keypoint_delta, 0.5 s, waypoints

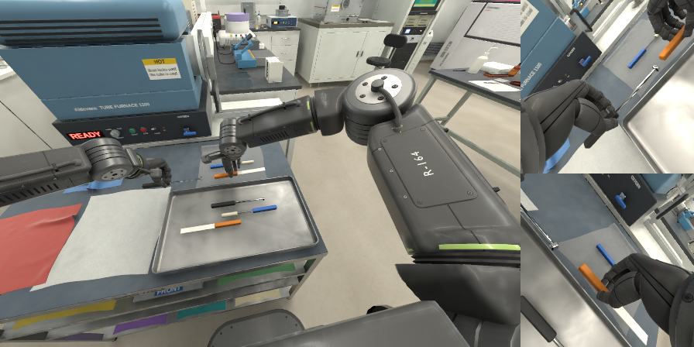R -105 435 420, 6 99 -13, -39 14 91, 9, tips 13 28 104, 17 50 105, 3 48 105, -10 45 102, -24 45 91. L -296 412 359, 0 100 0, 0 0 -100, 8, tips 13 -27 104, 18 -49 105, 3 -46 105, -10 -44 103, -23 -44 92. Base. Camera 503, 0 72 69, 100 0 0

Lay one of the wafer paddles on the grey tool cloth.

R468522558493504518500500503t500513496i499492497m500497499r500498499l500500500 L500500500500500508500500491t499485495i500506498m500507496r501502499l500499500 B500500500
